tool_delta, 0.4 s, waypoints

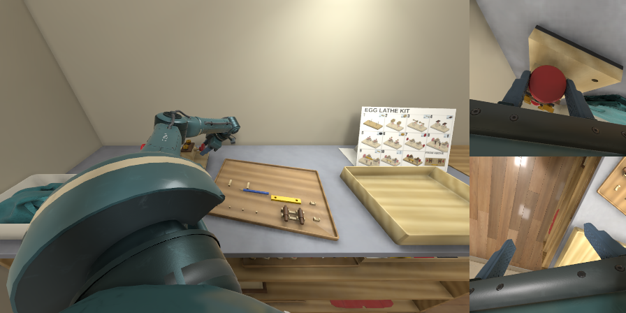R 430 162 75, 0 100 0, -54 0 84, 110. L -160 420 684, -71 69 17, 0 24 -97, 54. Base. Head 57 34. Camera 497, 0 57 83, 100 0 0

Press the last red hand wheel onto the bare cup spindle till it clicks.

L492500508500500500490 B500500500
